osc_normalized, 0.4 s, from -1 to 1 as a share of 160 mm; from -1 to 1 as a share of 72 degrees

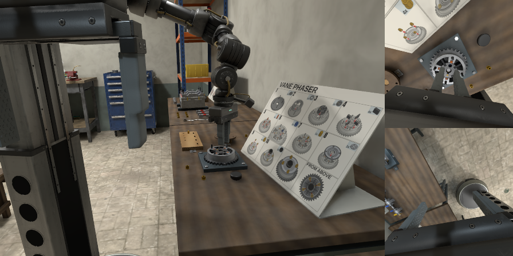R 350 -451 296, 0 0 -100, -100 -9 0, 110. L 443 157 82, 0 0 -100, -45 -89 0, 22. Base. Camera 493 -627 352, -19 94 -27, 98 19 -3

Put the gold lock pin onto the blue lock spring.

[0.000, 0.000, 0.000, 0.000, 0.000, 0.000, -1.00, -0.278, 0.423, 0.034, -0.001, 0.004, 0.303, 0.60, 0.000, 0.000, 0.000]
